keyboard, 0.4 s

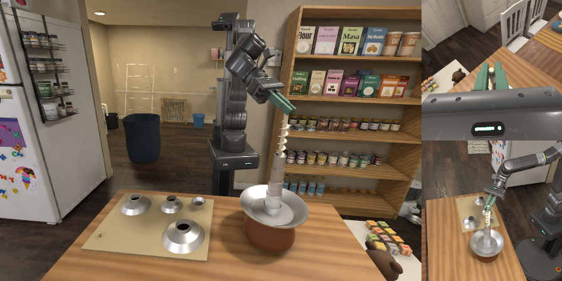R 222 116 572, 58 51 -64, -74 0 -68, 11. Base. Camera 565, 1 35 94, 100 -3 0

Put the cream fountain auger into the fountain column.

> f68 x10
